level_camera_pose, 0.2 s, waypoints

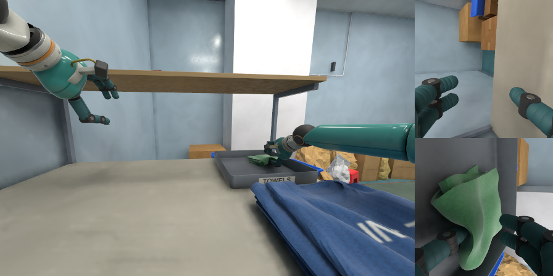R 298 183 639, -8 53 84, -5 -85 53, 36, tips 0 -27 145, 12 26 147, -12 26 147. L -263 -27 371, 1 46 89, 4 88 -46, 59, tips 0 39 145, 12 -38 146, -12 -38 147. Base. Head -6 9. Camera 236, 0 15 99, 100 0 0
R574546410492553584495415553036t500500500i500500500m500500500 L434493343501546589504588454059t500500500i500500500m500500500 B500500500 E500500

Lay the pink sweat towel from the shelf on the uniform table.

R575545408492552585495415552036 L434493343501548588504588452060 B499500500
